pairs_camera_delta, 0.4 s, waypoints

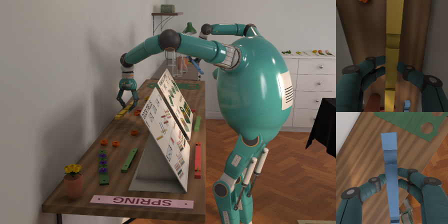R 169 -345 2516, -33 79 52, 86 3 51, 16, tips 0 -17 145, 12 16 146, -12 16 145. L -202 -27 1884, -2 96 27, -98 -7 18, 16, tips 0 16 144, 12 -17 146, -12 -17 146. Base. Camera 582, 1 -96 -27

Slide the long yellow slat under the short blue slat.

R: position x=+0 y=-1 z=+0 rotation rx=+0.0 ry=-0.1 rz=+0.0 grip=-15 thumb thumb_x=+0 thumb_y=+18 thumb_z=-8 index index_x=+0 index_y=-16 index_z=-7 middle middle_x=+0 middle_y=-17 middle_z=-7 | L: position x=+39 y=-94 z=+33 rotation rx=-0.2 ry=-0.8 rz=-0.3 grip=-15 thumb thumb_x=+0 thumb_y=-18 thumb_z=-8 index index_x=+0 index_y=+16 index_z=-6 middle middle_x=+0 middle_y=+16 middle_z=-6 | base forward=+0 left=+0 turn_left=+0.0
